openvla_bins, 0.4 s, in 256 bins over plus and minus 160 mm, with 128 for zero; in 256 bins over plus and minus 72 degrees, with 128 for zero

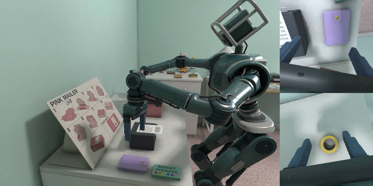R -84 -20 1457, -59 74 33, 17 -29 94, 66. L -17 156 706, -2 98 22, -49 18 -85, 101. Base. Camera 483, -1 -95 -30

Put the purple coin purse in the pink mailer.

128 128 128 128 128 128 153 125 131 121 131 120 125 234 128 128 128
